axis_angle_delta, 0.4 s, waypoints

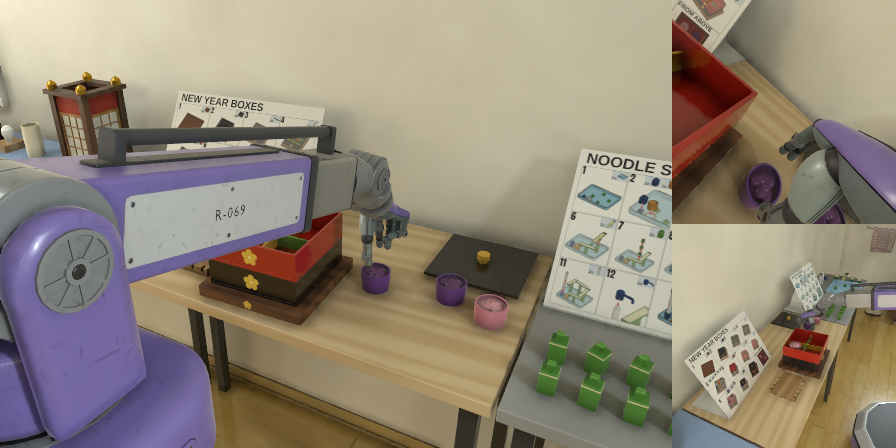R 723 -5 83, -1 0 -100, 100 5 -1, 63, tips 15 8 122, 23 86 123, 7 87 123, -8 31 78, -18 32 70. Base. Camera -148 -381 619, 79 42 -45, 47 -88 0

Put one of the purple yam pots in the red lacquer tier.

position: 0.0 -0.1 -1.3; rotation: -0.60 -0.21 -0.77 0.1; gripper: 6.3; thumb: 0.0 -0.1 0.0; index: 0.0 0.0 0.0; middle: 0.0 0.0 0.0; ring: 0.0 -0.1 -0.1; little: 0.0 0.0 0.0
base: 0.0 0.0 0.0
